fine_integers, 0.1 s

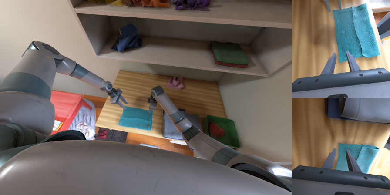R 491 41 846, -7 13 -99, -100 0 7, 40. L 491 269 847, -6 -42 -91, -100 1 7, 40. Base. Head 10 58. Camera 124 14 1642, 52 9 -85, 17 -98 0
49128,4139,84636,-21795,21874,2254,4034,49063,26947,84657,19652,-19469,3627,4043,0,0,0,1745,10130

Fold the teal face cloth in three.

49340,4169,83137,-21830,21845,2269,4034,49155,26751,83261,19666,-19453,3635,4043,11,0,1,1744,10130
